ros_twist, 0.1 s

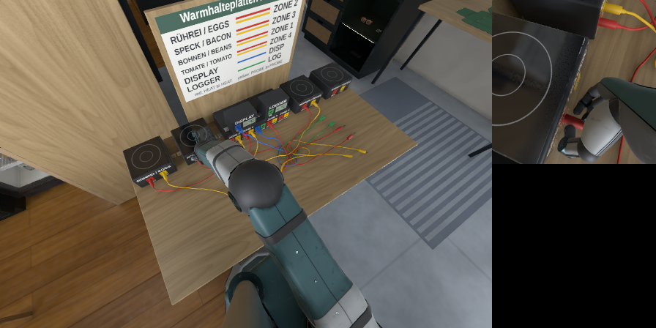R 38 695 830, -54 54 -65, 72 -10 -69, 12, tips 17 28 106, 17 66 108, 6 44 74. Base. Head 55 62. Camera -23 225 1579, 27 38 -88, 81 -58 0

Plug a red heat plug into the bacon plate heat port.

twist: {linear: {x: 0.039, y: -0.039, z: 0.056}, angular: {x: -0.01, y: 0.00, z: -0.09}}
gripper: {position: 0.013}
thumb: {thumb_x: 0.001, thumb_y: -0.023, thumb_z: 0.000}
index: {index_x: -0.005, index_y: 0.026, index_z: 0.001}
middle: {middle_x: 0.000, middle_y: 0.000, middle_z: 0.000}
cmd_vel: {linear: {x: 0.000, y: 0.000}, angular: {z: 0.00}}
head: {pan: 0.00, tilt: 0.00}
